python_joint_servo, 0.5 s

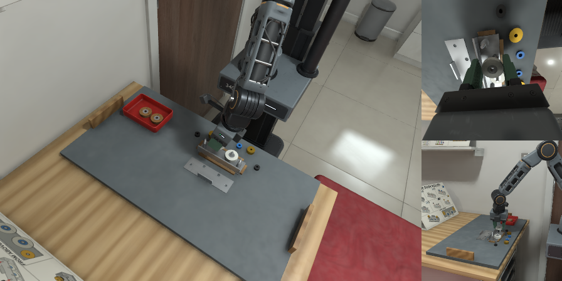R joints -15 27 115 -23 43 -60, 460 59 81, 3 -27 -96, -100 -6 -1, 40. Torso joints 461. Camera 948 244 726, -57 -25 -78, -52 84 12
arm.servo_j([-0.268, 0.476, 2.007, -0.400, 0.742, -1.054])
arm.gripper.move(0.040)
torso.move(0.461)

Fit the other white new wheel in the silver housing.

arm.servo_j([-0.262, 0.479, 2.023, -0.398, 0.742, -1.008])
arm.gripper.move(0.030)
